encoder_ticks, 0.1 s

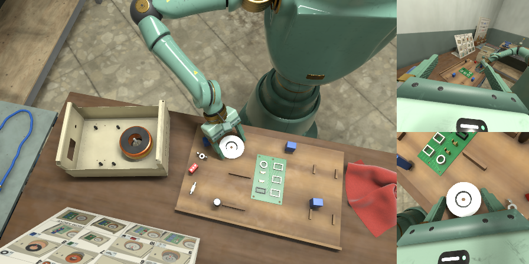R joints 70 82 -87 127 -123 42 -5, 427 -275 24, 42 42 -81, 70 -71 0, 81. L joints 45 40 23 129 -107 101 -38, 403 242 404, 49 -86 -13, -87 -48 -6, 110. Torso joints 303. Camera 755 -316 892, -39 -8 -92, -9 99 -4
2846,2980,1055,3497,645,2528,1987,81,2560,2507,2313,3517,832,3197,1611,110,303

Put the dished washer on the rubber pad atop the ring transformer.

2847,2980,1056,3496,647,2530,1985,75,2560,2507,2313,3517,832,3197,1611,110,303
